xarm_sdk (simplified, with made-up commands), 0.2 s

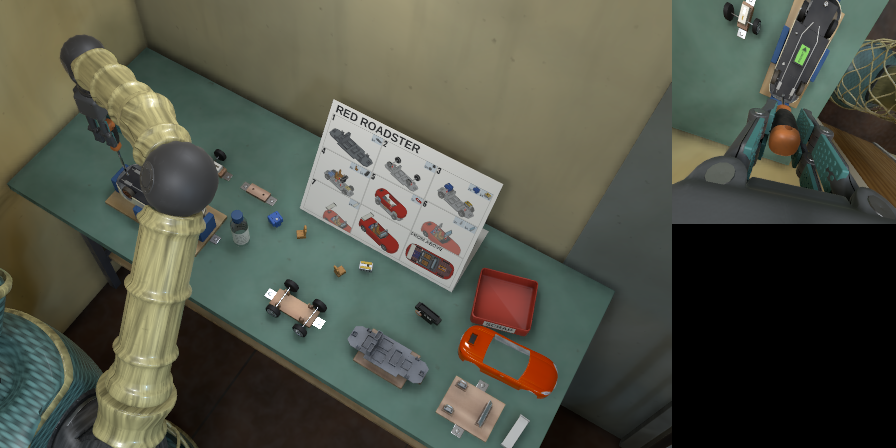R 631 211 1013, -3 1 -100, -100 -6 2, 28. Camera -39 -687 2355, 45 22 -87, 47 -88 1
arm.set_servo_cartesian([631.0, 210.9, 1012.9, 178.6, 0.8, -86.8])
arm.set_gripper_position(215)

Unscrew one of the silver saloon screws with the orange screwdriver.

arm.set_servo_cartesian([630.1, 211.2, 1013.4, 178.7, 0.7, -86.6])
arm.set_gripper_position(147)
